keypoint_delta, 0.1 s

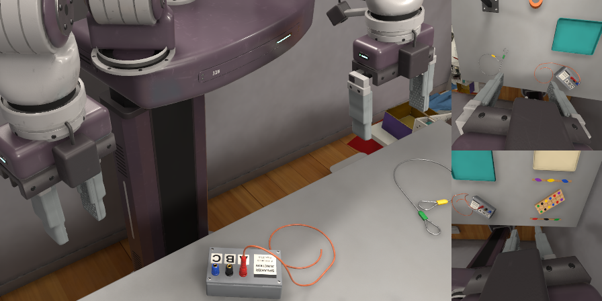R -153 384 358, 0 100 0, -69 0 -72, 35. L 233 415 583, 16 98 -6, -86 11 -49, 94. Camera 1527, 0 64 77, 100 0 0

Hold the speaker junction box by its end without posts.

R512511514499500501501500500 L487516499506502499519491470
